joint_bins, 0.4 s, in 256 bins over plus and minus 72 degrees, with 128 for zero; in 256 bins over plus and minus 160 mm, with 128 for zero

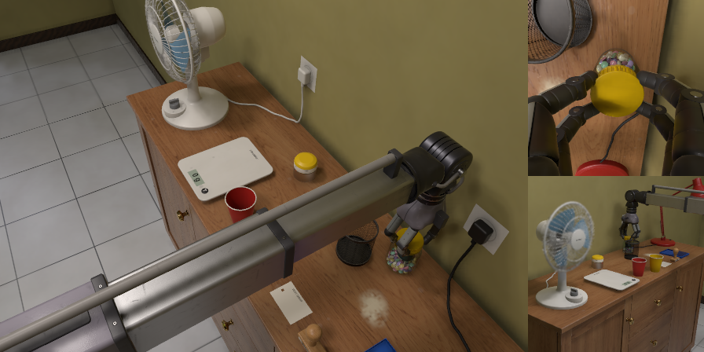R joints 89 214 215 0 -89 0, 67 -909 94, 0 -1 -100, 1 -100 1, 38, tips 20 -25 145, 18 28 145, -18 28 145, -18 -25 144. Torso joints 806. Camera -251 -362 868, 59 -35 -73, -50 -87 0

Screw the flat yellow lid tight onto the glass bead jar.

128 127 127 128 128 128 46 128 128 128 128 128 128 128 128 128 128 128 128 127
